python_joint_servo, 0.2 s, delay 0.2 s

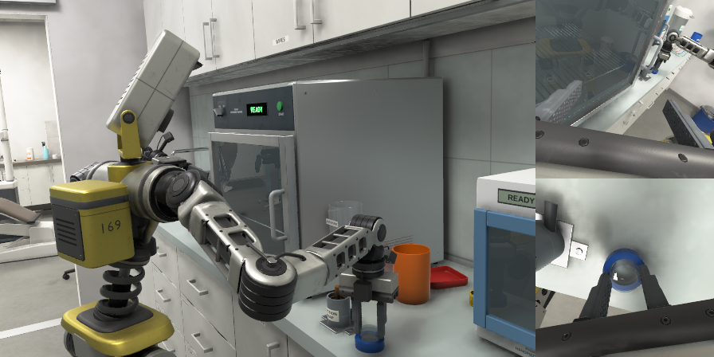R joints -41 62 43 114 -110 96 -10, 264 -492 38, 0 0 -100, 23 -97 0, 38. L joints 22 43 14 138 -73 81 -11, 323 140 310, 26 -91 -33, -95 -29 5, 110. Torso joints 454. Base. Camera -531 -997 499, 71 69 -15, 69 -72 -6
right.servo_j([-0.719, 1.076, 0.747, 1.982, -1.916, 1.681, -0.173])
right.gripper.move(0.038)
left.servo_j([0.387, 0.744, 0.241, 2.406, -1.270, 1.407, -0.191])
left.gripper.move(0.110)
torso.move(0.454)
base.move(0.000, 0.000, 0.000)

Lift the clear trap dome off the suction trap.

right.servo_j([-0.720, 1.076, 0.744, 1.983, -1.918, 1.679, -0.172])
right.gripper.move(0.060)
